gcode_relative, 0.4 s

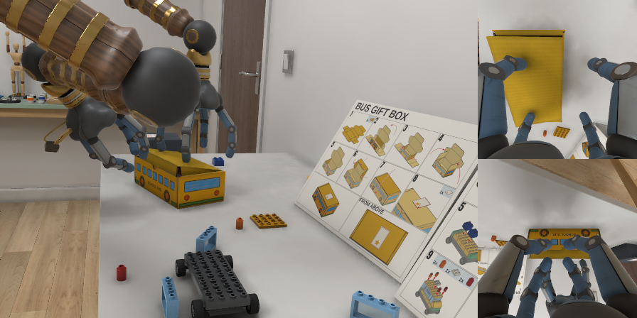R 560 3 111, 65 1 -76, 53 72 46, 40, tips 0 -29 179, 30 0 179, 0 30 179, -30 0 179. L 750 29 112, 0 0 -100, 69 72 0, 160, tips 0 90 179, 90 0 179, 0 -90 178, -89 0 179. Base. Camera 151 -997 371, 57 79 -23, 82 -57 6

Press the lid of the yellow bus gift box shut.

T2 G91 G1 X-4.8 Y0.8 Z-14.8 A0.0 B0.0 C0.0 S160.0
